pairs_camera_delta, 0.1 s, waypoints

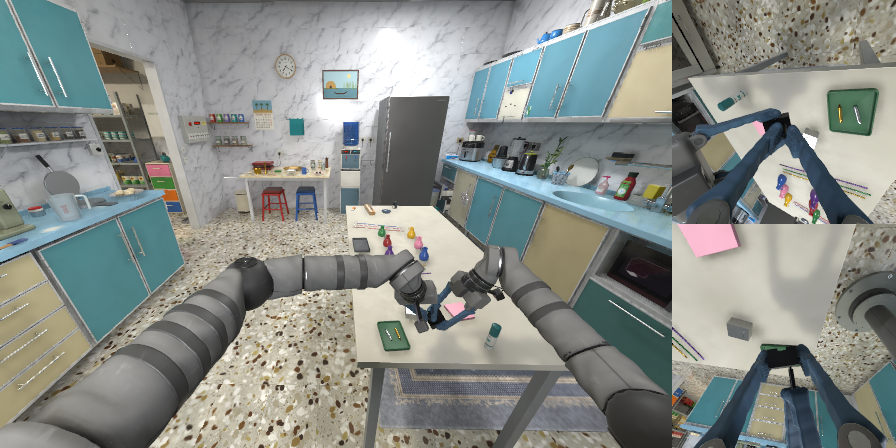R 316 290 695, -42 77 48, 16 58 -80, 39. L 273 269 663, 49 65 58, -85 21 48, 6. Camera 1461, 0 -91 -41

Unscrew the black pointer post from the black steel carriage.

R: position x=+0 y=-1 z=+0 rotation rx=+0.2 ry=-0.3 rz=-0.1 grip=-10 | L: position x=+0 y=-1 z=+0 rotation rx=-23.6 ry=-31.4 rz=-27.9 grip=-6
